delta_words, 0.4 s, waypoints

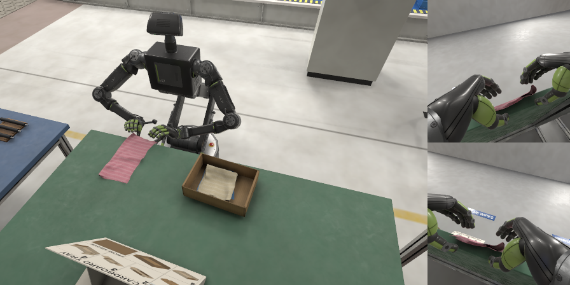R -433 1013 1009, 17 3 -99, -3 -100 -4, 50, tips 15 14 124, 21 79 125, 4 80 125, -12 79 121, -27 82 109. L -343 1019 985, -72 5 -69, 1 100 5, 50, tips 15 -14 124, 21 -79 125, 4 -79 125, -12 -80 122, -27 -82 110. Base. Camera 1014, -1 73 68, 100 2 0

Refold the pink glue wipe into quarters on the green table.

R left 5 up 1 near 15 open 1t500500500i500500500r500500500l500500500 L left 5 up 1 near 17 open 1t500500500m500500500r500500500l500500500
